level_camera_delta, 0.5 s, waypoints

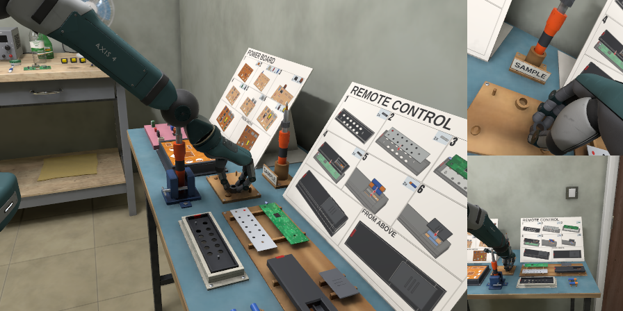R 10 406 760, -1 98 19, 100 0 4, 12, tips 16 32 125, 24 58 125, 7 61 126. Base. Camera 431, 1 40 92, 100 -2 0

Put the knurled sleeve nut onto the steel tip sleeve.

R499461500500500500488t500511497i499496499m500494497 B500500500
